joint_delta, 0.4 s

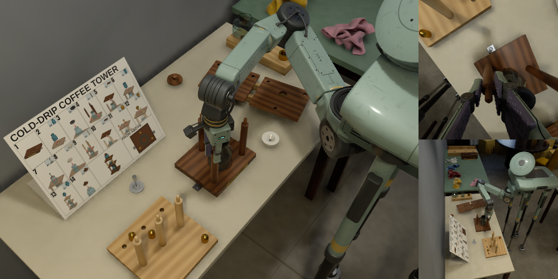R joints 34 104 -74 132 -69 92 40, 502 195 164, 0 0 -100, 87 -49 0, 20. Torso joints 611. Base. Camera 41 770 1156, 40 -48 -78, -76 -65 0

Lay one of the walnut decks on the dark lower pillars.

R499500497501497499502514 B500500500
